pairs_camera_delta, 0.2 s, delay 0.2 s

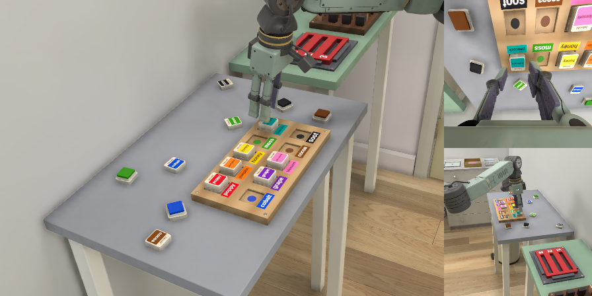R 91 -87 1078, -5 76 65, -56 52 -65, 41. Camera 624, -8 -81 -57

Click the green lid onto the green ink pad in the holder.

position x=-35 y=-12 z=+16 rotation rx=-1.5 ry=+15.7 rz=+7.5 grip=+9
